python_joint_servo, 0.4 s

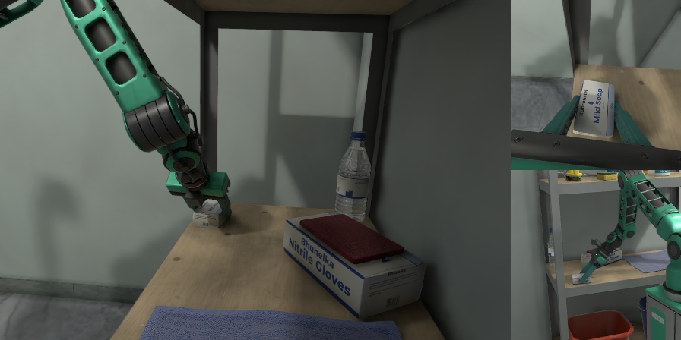R joints 88 54 -12 101 -54 8 -62, 436 -702 22, 67 -19 -72, -27 -96 0, 69. Camera -381 -747 347, 97 -7 -25, -6 -100 4
arm.servo_j([1.543, 0.950, -0.213, 1.760, -0.947, 0.138, -1.083])
arm.gripper.move(0.069)

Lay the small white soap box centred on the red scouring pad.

arm.servo_j([1.539, 0.939, -0.215, 1.773, -0.941, 0.129, -1.082])
arm.gripper.move(0.066)
